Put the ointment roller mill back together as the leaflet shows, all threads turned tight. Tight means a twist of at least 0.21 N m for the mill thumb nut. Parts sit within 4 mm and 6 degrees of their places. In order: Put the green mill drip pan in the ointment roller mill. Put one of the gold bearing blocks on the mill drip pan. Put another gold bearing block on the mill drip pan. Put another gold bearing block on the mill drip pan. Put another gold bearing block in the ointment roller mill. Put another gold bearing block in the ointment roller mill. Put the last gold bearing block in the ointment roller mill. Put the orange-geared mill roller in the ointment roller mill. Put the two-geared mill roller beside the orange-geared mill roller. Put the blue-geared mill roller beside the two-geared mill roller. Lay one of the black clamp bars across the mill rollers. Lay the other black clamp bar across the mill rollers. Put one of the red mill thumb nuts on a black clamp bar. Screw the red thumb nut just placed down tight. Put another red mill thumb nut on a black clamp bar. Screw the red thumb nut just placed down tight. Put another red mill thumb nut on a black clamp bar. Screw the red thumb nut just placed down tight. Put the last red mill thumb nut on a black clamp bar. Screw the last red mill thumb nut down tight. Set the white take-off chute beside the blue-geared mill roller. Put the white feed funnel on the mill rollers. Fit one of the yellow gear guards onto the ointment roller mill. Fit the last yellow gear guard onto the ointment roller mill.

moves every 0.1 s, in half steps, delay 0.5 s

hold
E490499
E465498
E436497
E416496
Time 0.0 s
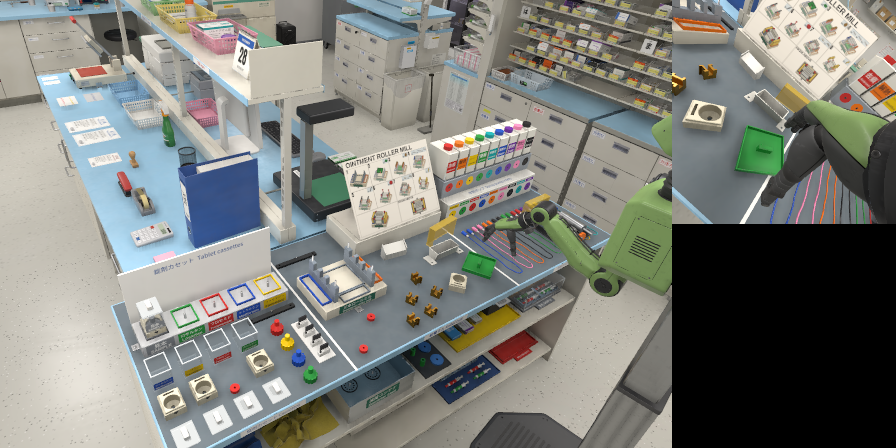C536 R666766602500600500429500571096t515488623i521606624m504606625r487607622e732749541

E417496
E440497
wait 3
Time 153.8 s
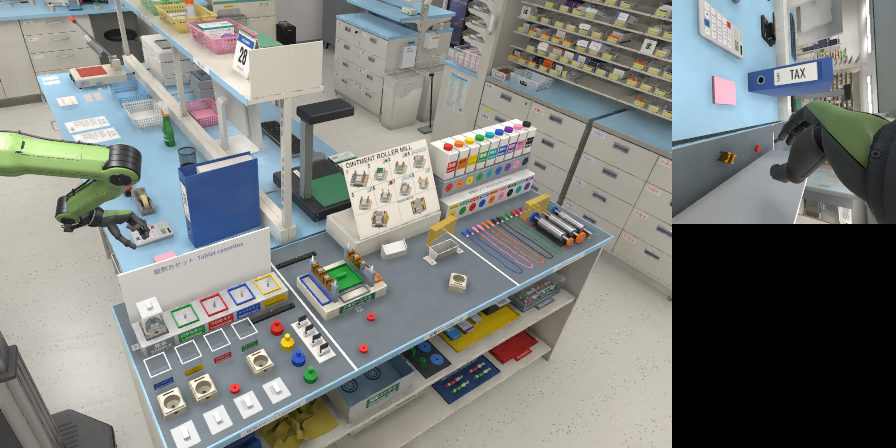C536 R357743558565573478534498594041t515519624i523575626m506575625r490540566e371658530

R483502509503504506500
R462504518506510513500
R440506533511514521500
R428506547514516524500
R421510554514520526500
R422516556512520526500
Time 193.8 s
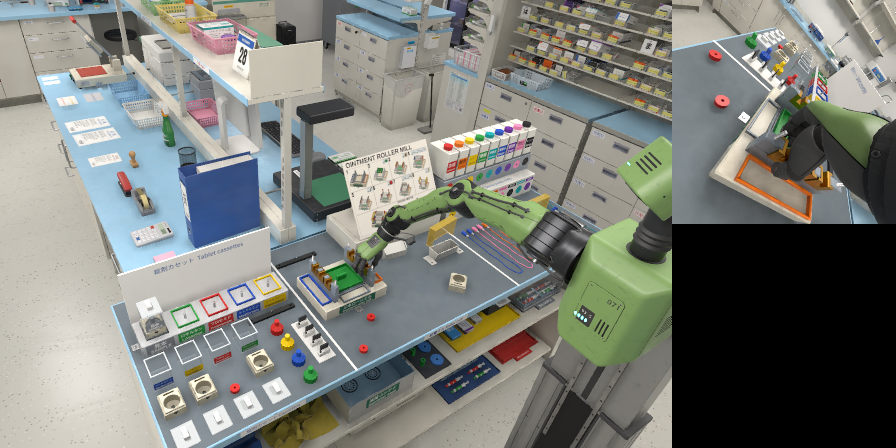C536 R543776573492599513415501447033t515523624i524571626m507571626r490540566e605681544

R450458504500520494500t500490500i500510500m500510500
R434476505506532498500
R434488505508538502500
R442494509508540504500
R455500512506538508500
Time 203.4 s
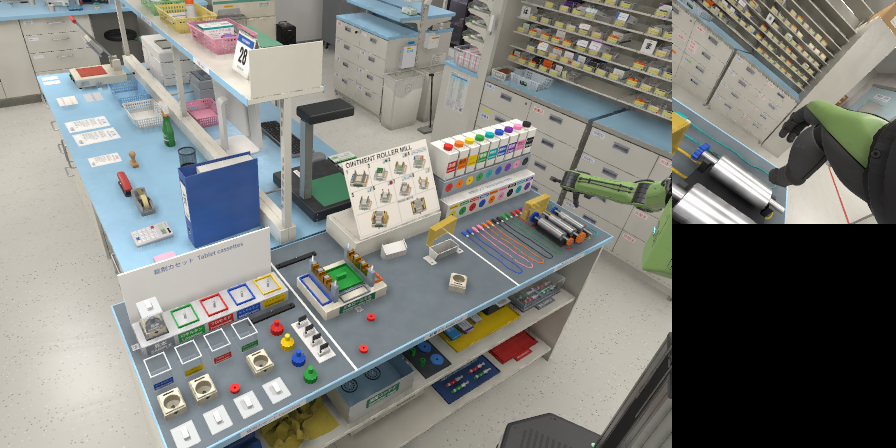C536 R770765678529595513579468552053t514513624i524581626m507581626r490540566e775707598

hold
R498500499
hold
hold
R500500500
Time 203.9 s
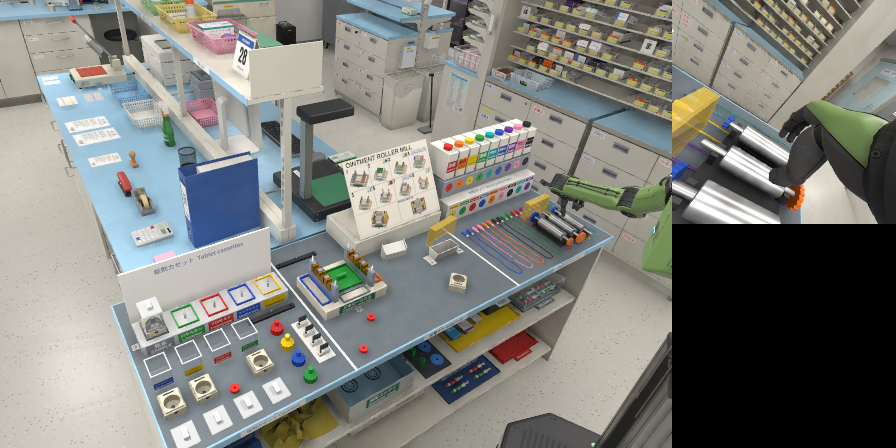C536 R761772674520598506586479546053t514513624i524581626m507581626r490540566e766711597

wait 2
R502514501501500503500
R502532501499500506500
R500548500498500508500
R502556501497500510500
R503558499499500511500
R501550498499498511500
R501540498498498508500
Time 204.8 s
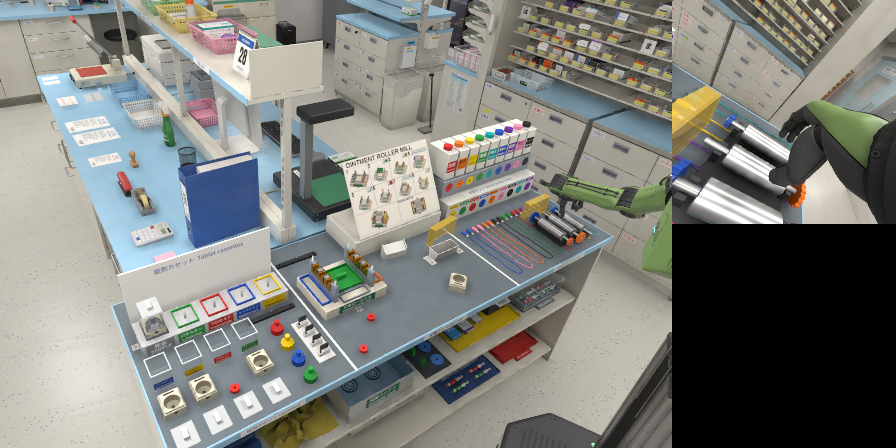C536 R761774674519598506586480546053t514513624i524581626m507581626r490540566e765712597

R501526498499498506500
R500514500
Rt501499500m500502500
Rt501498500
Rt501505500i500496499m500497500
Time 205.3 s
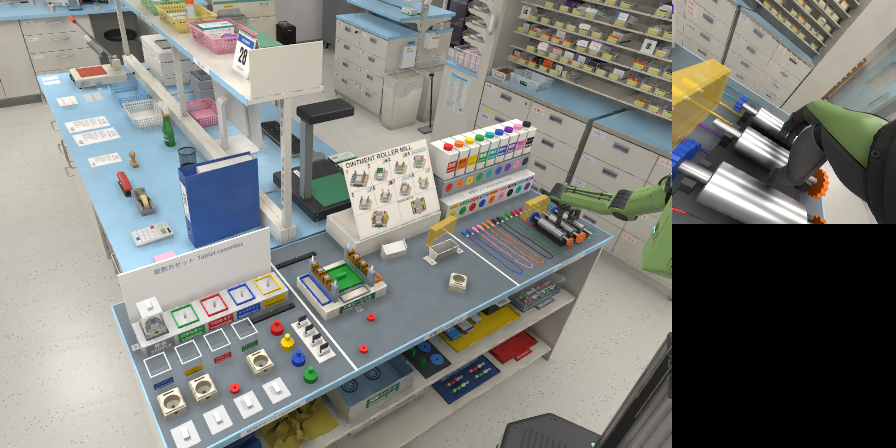C536 R761788674510599504587489547053t514513624i524581626m507581626r490540566e759713596

Ri500495499m500496500
Rt500505500i500495499m500496500
Rt500504500i500496500m500499500
Rt500504500i500496500m500502500
Ri500496500
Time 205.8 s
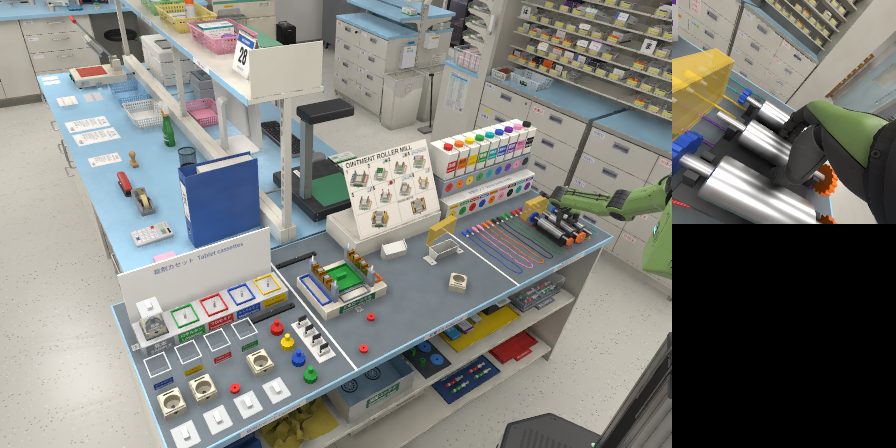C536 R761790674508600505587490548049t515515624i524581626m506578625r490540566e758713596

Rt500499500i500496500
Rt500507499i499498500m500497500
Rt502523494i499490498m500489497r500501498
Rt504538486i498483496m499483495r500500497
Rt504541482i498480494m499481493
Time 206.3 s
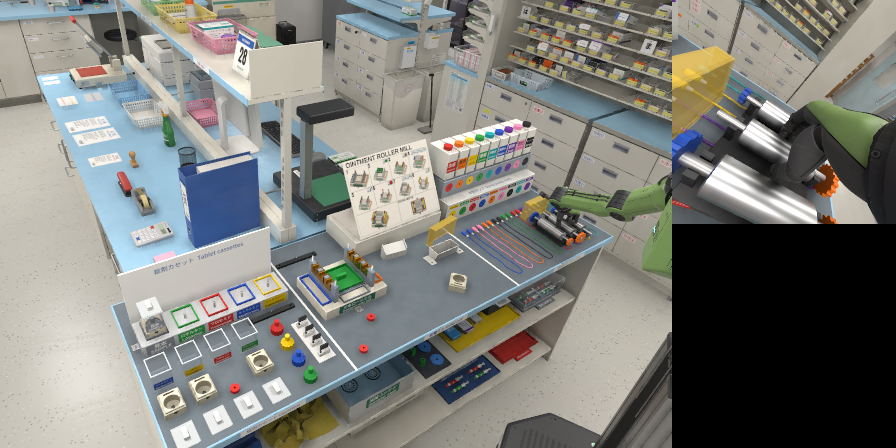C536 R761791674508600504587490548039t515520624i524574625m506574625r490540566e758714596

Rt504541483i498478494m499480493r500500497
Rr500500497
hold
Rr500500497
hold
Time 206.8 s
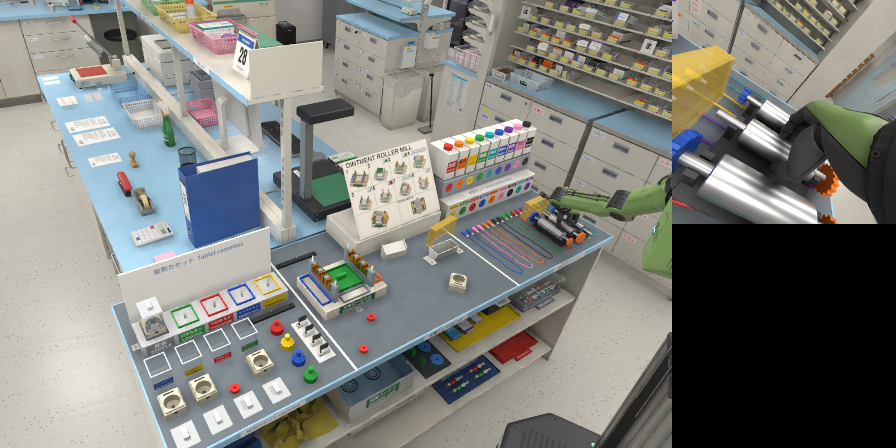C536 R761791674508600504587491548034t515523624i524572625m506572625r490540565e758714596

hold
R500490500501500498500t505541482r500501497
R500480500500500496500
R499466502501502494500
R497452501502502492500m499480492r500501499
R496436498503502490500
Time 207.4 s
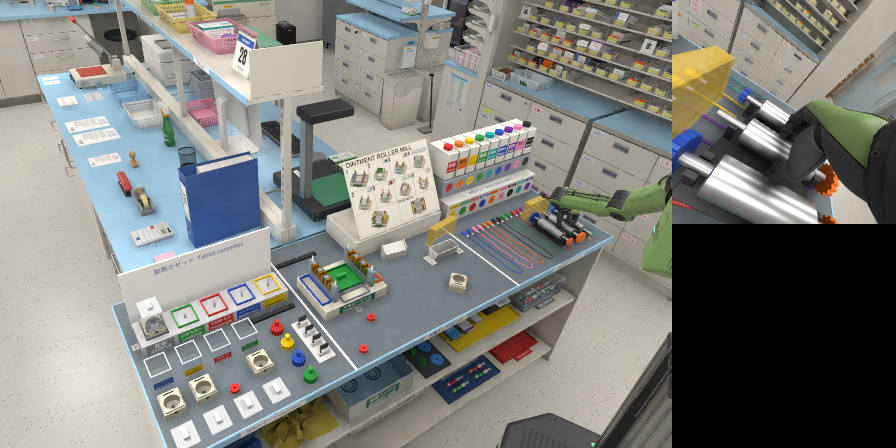C536 R761791674508600504587491548033t515524624i524572625m506572625r490540559e758714596

R496432498501502489500
R487438507504494493500i497478493r500501499
R476446517504486497500
R467450522503480499500
R463452520503478499500
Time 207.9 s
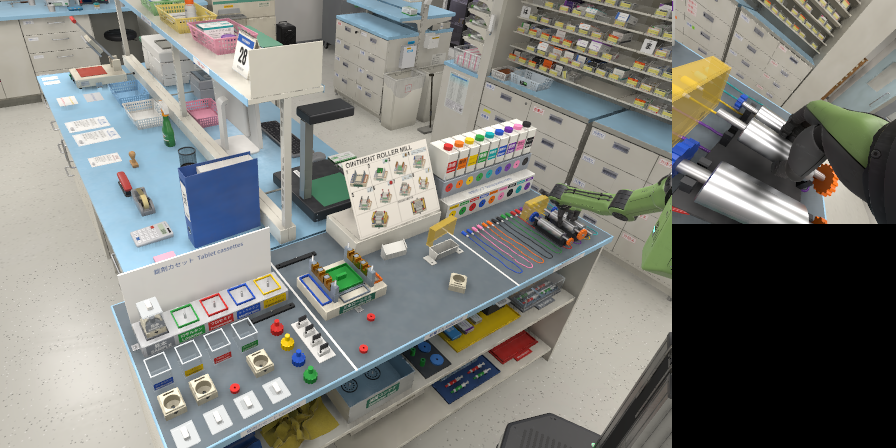C536 R761785674513599505587487547033t516524624i524572625m506572625r490541556e761713596

R462458514503476499500
R460462509500476500500
R458462508498478499500
R457464510498478499500
R457466510498478499500
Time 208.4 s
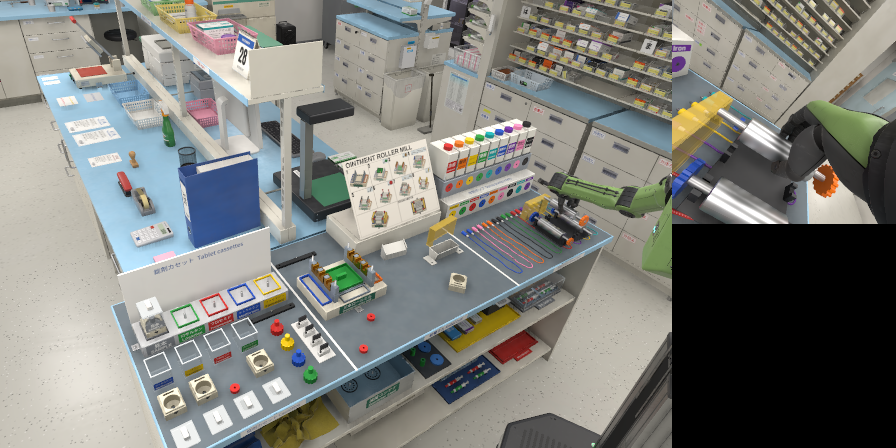C536 R757771677518598509583481553033t516524624i524572625m506572625r490543555e766710597

R457468510496476498500
R457466510496476498500
R461468507496478498500
R462468504497478496500
R468470502496478494500
